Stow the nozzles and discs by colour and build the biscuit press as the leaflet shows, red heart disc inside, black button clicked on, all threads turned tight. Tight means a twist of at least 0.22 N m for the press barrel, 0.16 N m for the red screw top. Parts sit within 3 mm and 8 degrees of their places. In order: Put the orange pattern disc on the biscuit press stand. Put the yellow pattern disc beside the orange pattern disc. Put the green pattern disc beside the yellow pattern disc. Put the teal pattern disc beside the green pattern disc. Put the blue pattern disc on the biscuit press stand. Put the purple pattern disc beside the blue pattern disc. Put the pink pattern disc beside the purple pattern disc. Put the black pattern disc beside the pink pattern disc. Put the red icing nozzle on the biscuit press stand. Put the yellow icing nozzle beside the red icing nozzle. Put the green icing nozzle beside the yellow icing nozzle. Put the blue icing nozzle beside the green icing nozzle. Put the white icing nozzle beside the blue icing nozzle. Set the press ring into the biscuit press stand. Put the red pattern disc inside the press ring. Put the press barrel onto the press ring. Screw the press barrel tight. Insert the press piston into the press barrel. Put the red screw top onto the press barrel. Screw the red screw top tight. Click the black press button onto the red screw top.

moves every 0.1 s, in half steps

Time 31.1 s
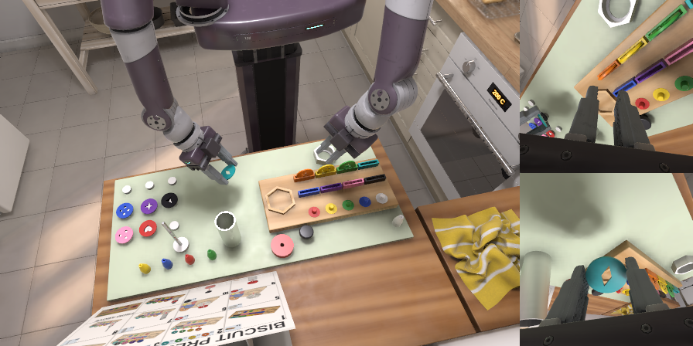C558 R474666353552584487535493593045e445550379 L527654356459591512568539437022e551542386

R631476486480468462500e545528478 L428484470533438526500
R624478485483470464500 L431486467530438526500
R610482489485474469500 L435488468529442525500
R582490494488482477500 L450494478523454520500
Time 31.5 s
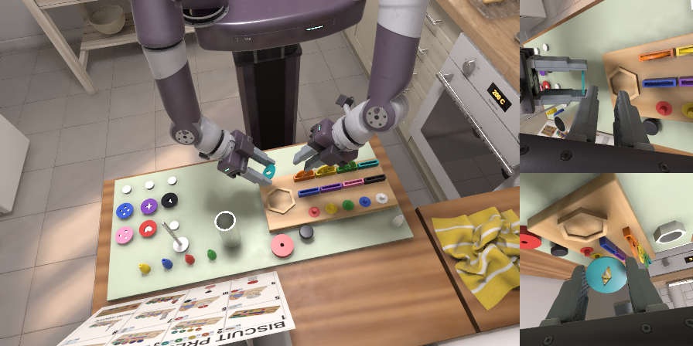C558 R498663349572568491514498599045e455556375 L513652349441580510578560481022e549548383

R549498498492490485500 L468502491514470515500
R523498501 L484502497506484508500
hold
hold
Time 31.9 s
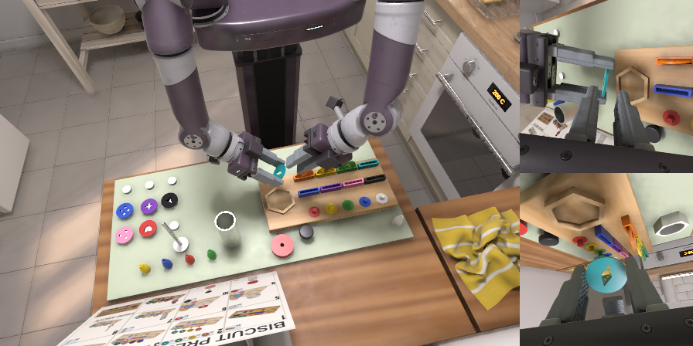C558 R503663349576565491511500599045e458559375 L510653348436577507576564492022e548550382

hold
L492510503500500503500
L481520507502498504500
L474526506
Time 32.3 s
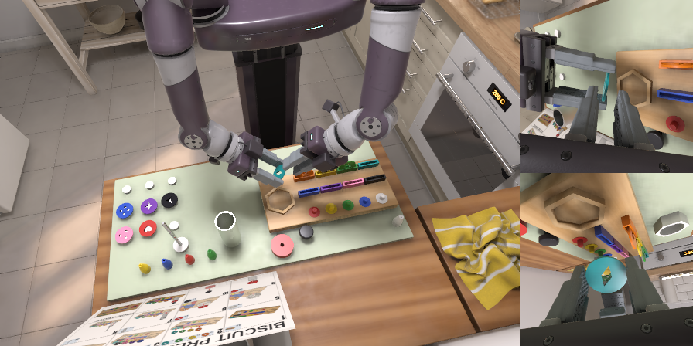C558 R503663349576565491511500599045e458559375 L507656348435575507575566493022e548552381

L471530507
L475528505
L480522504499500502478
L489510504
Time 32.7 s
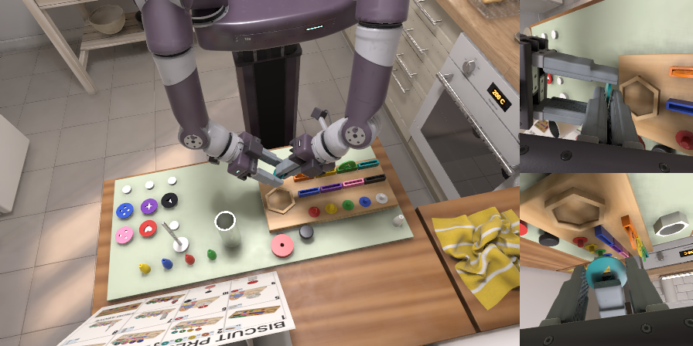C558 R502663349576565491511500599045e458559375 L502661349434575507575566493002e544558380

hold
L500500503500498500500
R503498503500500500513
hold
hold
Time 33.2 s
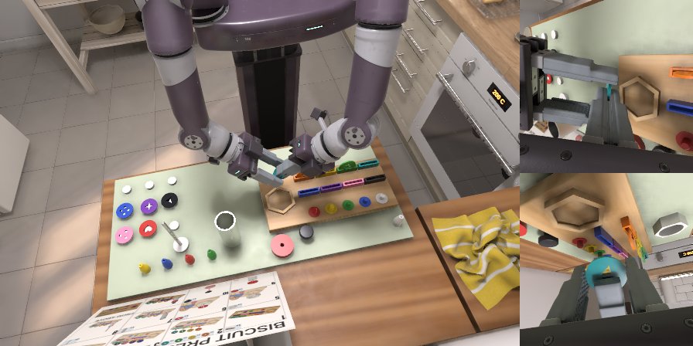C558 R502663349575565492511500599045e458559374 L502661349434575507575566493002e544558380

hold
hold
R502498501
R499496502 L503496503500502500500
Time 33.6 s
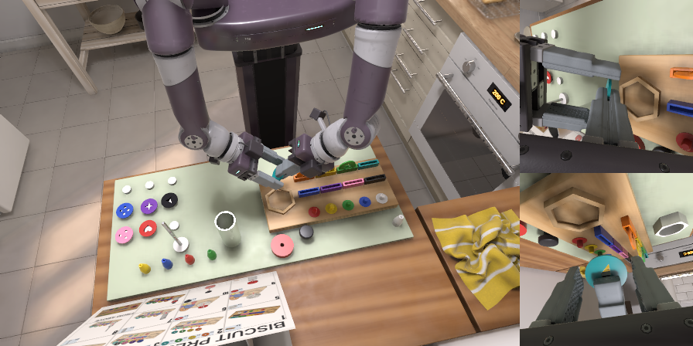C558 R503663349576565492511500599058e458559374 L502662349434575507575566494002e544558380

R485488503500500503500 L513488503497508497500
R463482503501498508500 L527480505491516492500
R428488498500496518500 L555474513482532487500
R395496497501496527500 L582476521476546482500
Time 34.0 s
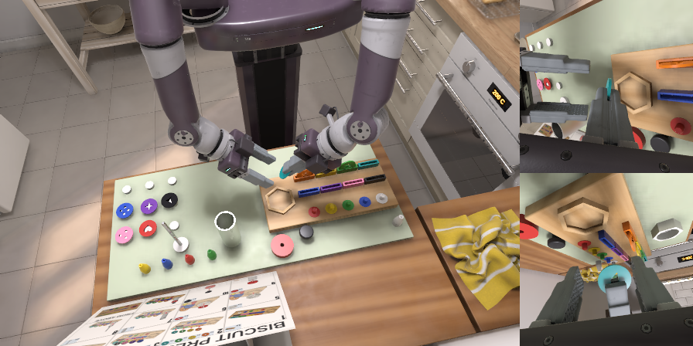C558 R497661349573568492510500599058e454554376 L506659349438578509576563483002e546553381

R375504493501494530500 L600490531471554478500
R369510487501494533500 L609506538470558474500
R367514486503494534500e474492499 L611516540470560474500e533470510
R366516488503494534500 L612522541470562474500
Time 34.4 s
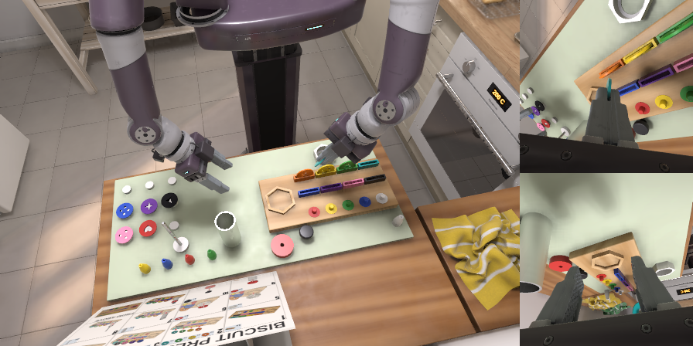C558 R466662346554584496505501600058e442551377 L531659357457590512566540437002e554546384

R363520488500494534500 L611528540468562473500
R364522489500494534500 L608532537468560473500
R366524488500496534500 L602530535470556474500
R366528488501496535500 L593530533473552477500
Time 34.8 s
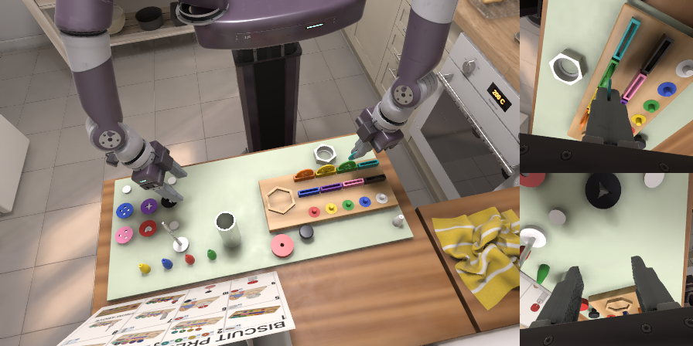C558 R437667343534594498501502600058e432553377 L554665364477597504536512407002e562544388

R366528488501494535500 L566530525482536484500
R367530486501494535500 L535528514489518491500
R371530487500496534500 L515518507494508495500
R380530489500496531500
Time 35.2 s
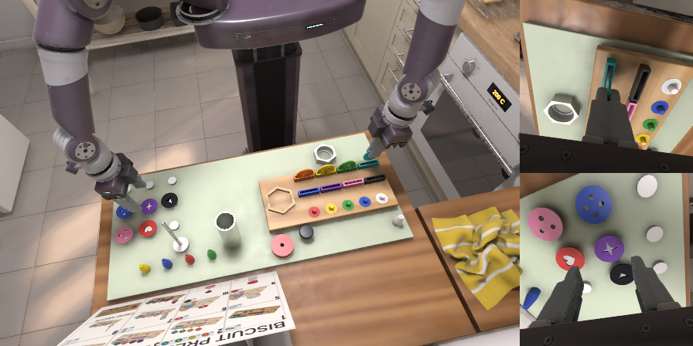C558 R409674340511599500496501600058e423560375 L563671367485599497519500402002e566548390

R416530494502496523500
R456528499501498514500
R483516501 L503500503
hold
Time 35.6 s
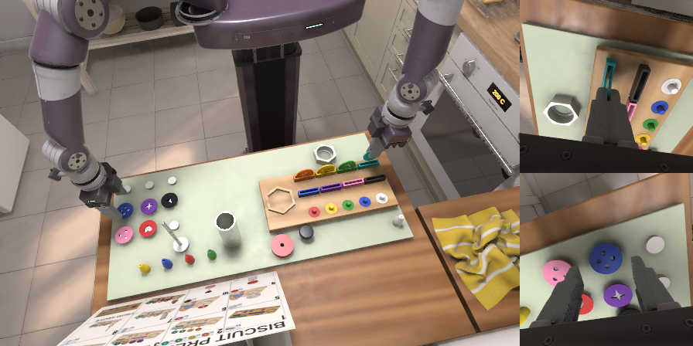C558 R396680339501600501494499600058e419567374 L563671367485599497519500402002e566548390

hold
hold
R500510503 L500508503
R502522501 L499518502
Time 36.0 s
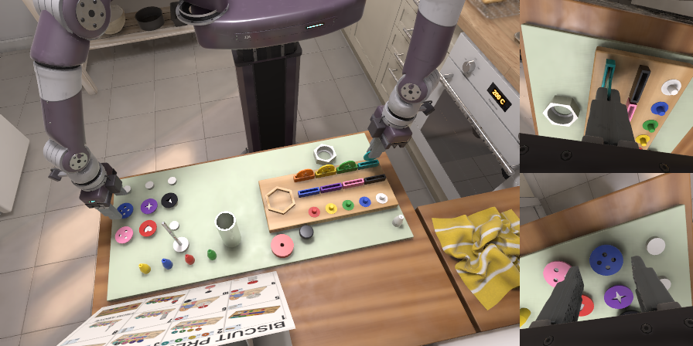C558 R396680339500600500494500600058e419567374 L563671367485599497519500402002e566548390

R503532503 L499524502
R502536501e492526488 L500526503500498500500e498514499
R502530501 L502524501
R500520503 L502520501500500500500
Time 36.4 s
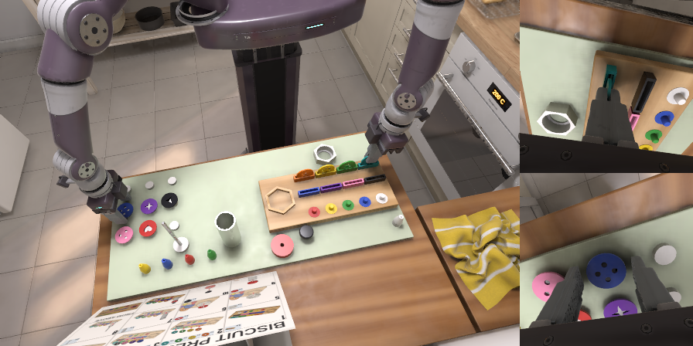C558 R396688339500600501494499600058e418573372 L563677367485599497519500402002e566554389

L503512503
R502500504499500502484 L502504504500500500520
R503498503 L502504504
hold
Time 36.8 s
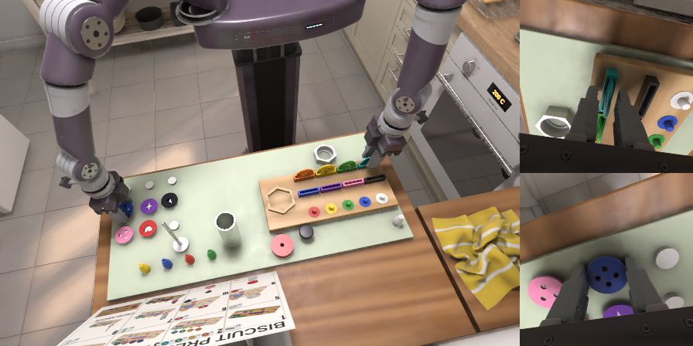C558 R396690339500600500494500600045e418574372 L563679367485599498519501402022e567556388

hold
R503494503498500499500 L502494501
R507480504500500494500 L500480503
R522466505501502490500 L500462503
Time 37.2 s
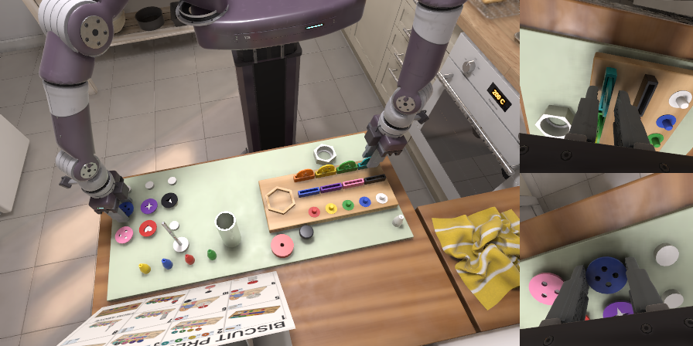C558 R397688339501600500494500600045e418573373 L563678367485599498519501402022e566554389

R562458508499504483500 L496446502
R603458512498504475500 L490436499
R625458515500504469500 L478438495505492504500
R632460515500506466500 L467446490511480509500
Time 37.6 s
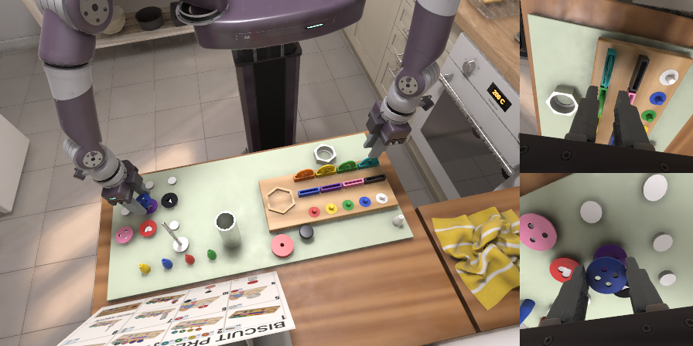C558 R412681341514599499497502600045e423563373 L561667366485599497520500402022e564543391

R636462514500506466500 L446454483520466514500
R637464515500504466500 L430462477526452519500
R637464515499504465500 L421470475529446522500
R637466515499506465500 L417474474530444523500
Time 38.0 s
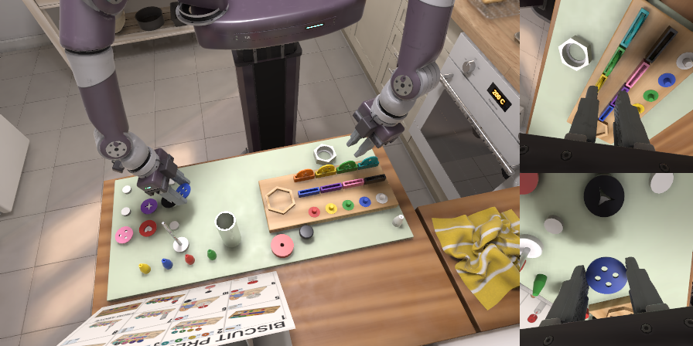C558 R445672343539592497502502600045e433556373 L546657361472596508550521416022e558540389

R638470518500506466500 L414478471529444525500
R638472518499506467500 L413482470529444525500
R637474515497504466500 L414486468529444525500
R637476515499504465500 L414490468529444525500
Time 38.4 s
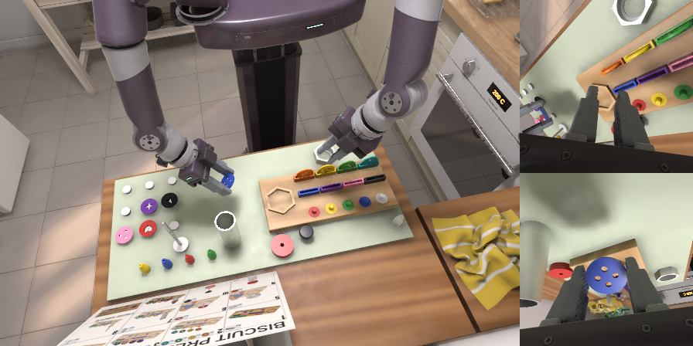C558 R474666346559581495507501600045e445555374 L527653354453588512574546450022e553544385

R634476515497506466500 L417492468527446523500
R625480515498506469500 L425492470526450522500
R593486511500504476500 L446496480517464517500
R559494508500502484500 L468504491509478511500
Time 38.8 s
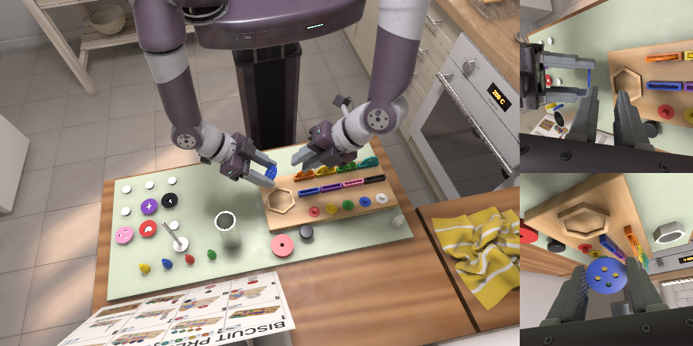C558 R499663348574567492511500599045e456558375 L512652348438578509577562487022e549549382

R527498505 L484504500505488507500
R509498502 L494500500
hold
hold
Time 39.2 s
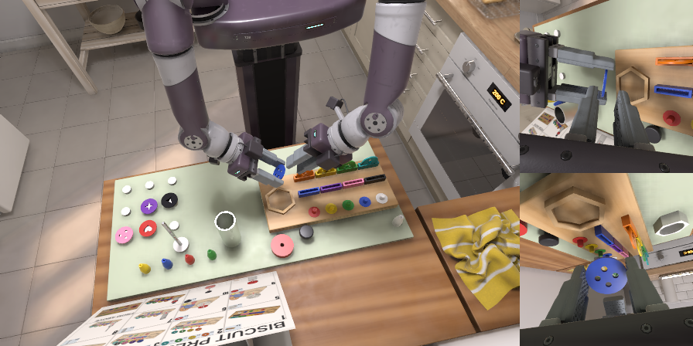C558 R503663348576565492511500599045e458559375 L510653348436576507576564492022e549550382

L492508503501498498500
L480518504503496497500
L472526505503496497500
L470528504
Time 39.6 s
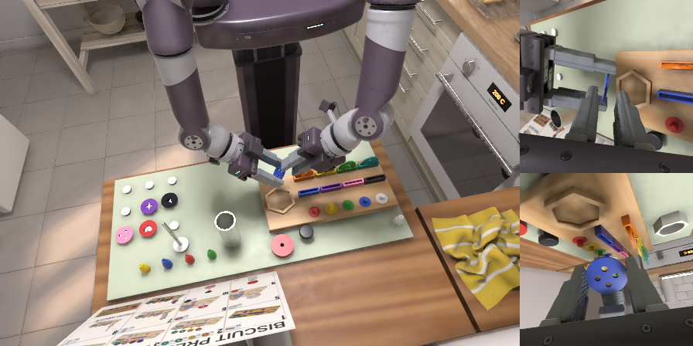C558 R503663348576565492511500599045e458559375 L506656348437577507577563495022e546553381

L475526505500498500500
L480522504500498500478
L492512503
hold
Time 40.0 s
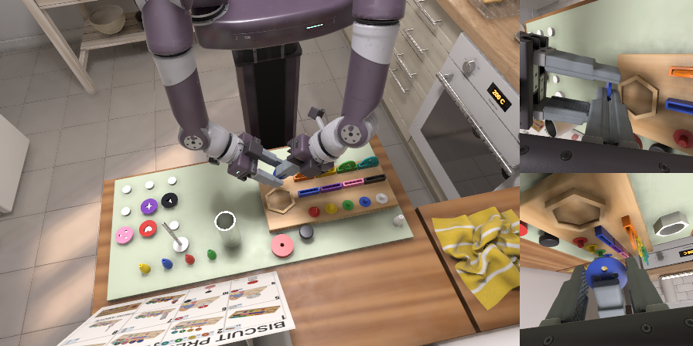C558 R502663348576565492511500599045e458559375 L502661348437578507577563496002e543557380

L499500504
R502498504498500499513 L499500504
hold
R502498501500500500500
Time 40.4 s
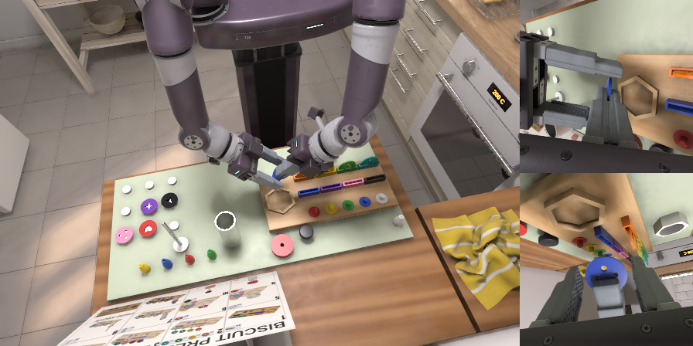C558 R503663349576564491511500599058e458560375 L502661348437578507577563496002e542557380

R502498501
R500496503 L503498503500502500500
R486490504498496506500 L506496502495510496500
R468486504495490512500 L510492503490520494500
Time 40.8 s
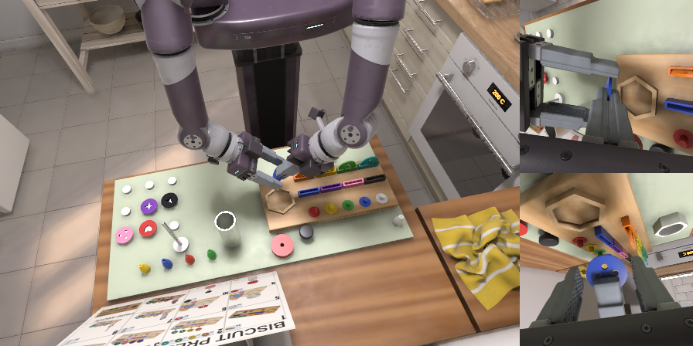C558 R501662349575566492510501599058e458558375 L502661348438578508578562493002e542556380

R435488502492480522500 L519492503482536487500
R402494500488472529500 L529496503476548482500
R379504497486466538500 L533502502470554480500
R367512492485462542500 L534508500469558478500
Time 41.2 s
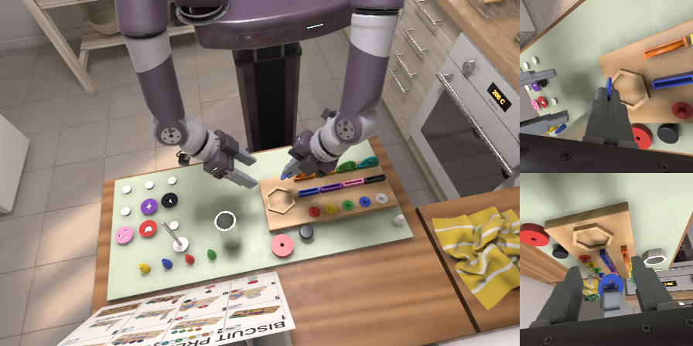C558 R486661349564577498494508599058e450552376 L507661349448585512577552463002e541554381

R363518491484462544500 L535514499470560477500
R363522491484462544500 L534516497470558477500
R364526489485462545500 L531516498469558478500
R363528488485462545500 L531516498469558478500
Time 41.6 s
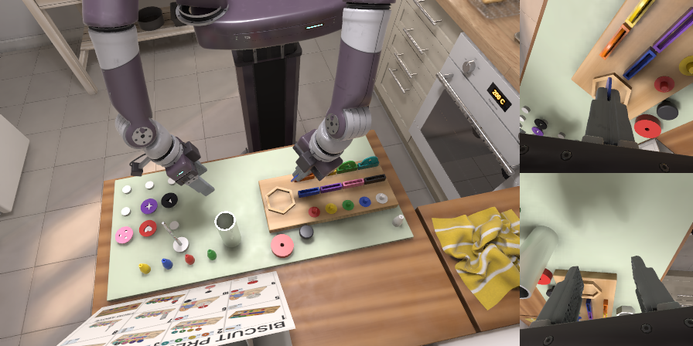C558 R456665346538593502463513592058e442550376 L514664348467594510558528423002e539552382

R364532486482462545500 L531518498470556480500
R366534488482464545500 L528518498472554481500
R374532487485466542500 L521520500479538485500
R391530488487470539500 L513522500489520491500
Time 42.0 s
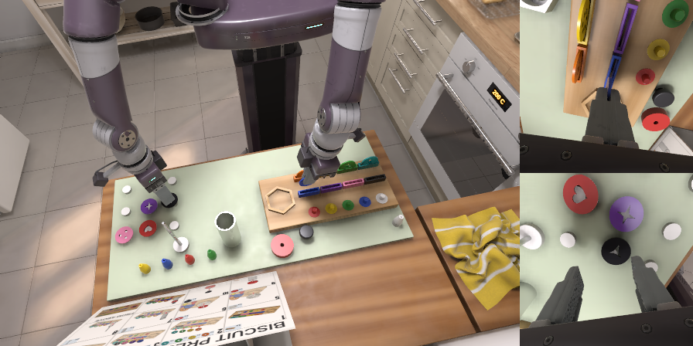C558 R424674343505600496433506574058e434554376 L520669347484599499522502402002e537552383

R427530493489478528500 L507514501495508496500
R463528497494488516500
R483516501
L502498504
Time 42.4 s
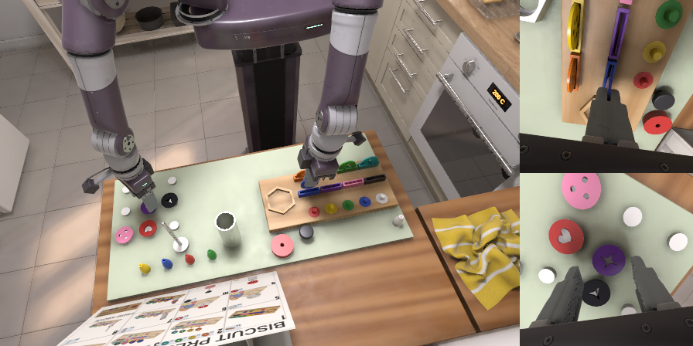C558 R413679342493599491425500566058e431559375 L521671347485599497518500402002e536553383

R500498503
hold
R502500501 L502500501
R499508502 L503508500
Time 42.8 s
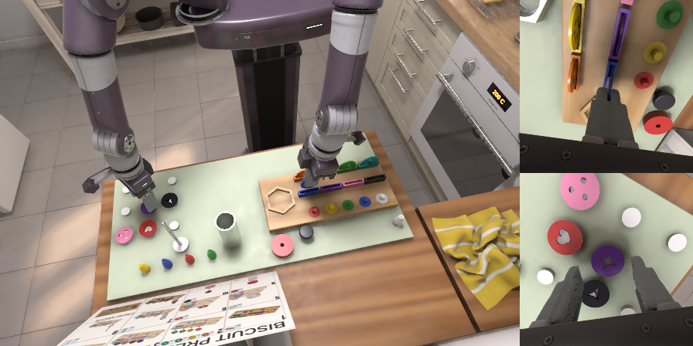C558 R413680342492599491425500567058e431560375 L521671347485599498518500402002e536554383

R499518502 L506516500
R499528502 L504522501
R499534504 L503526503500498500500
R500528503 L502524501
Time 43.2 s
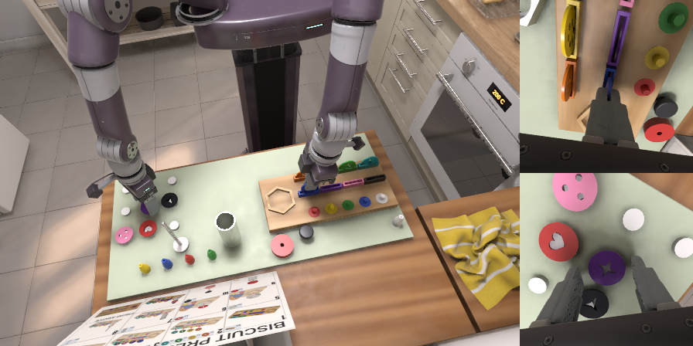C558 R413686342492599492425500567058e430565374 L521676347485599498519501402002e536558382

R500518503 L503520503500500500500
R502508501 L503510503
R503502503498500499484 L502504504500500500520
hold
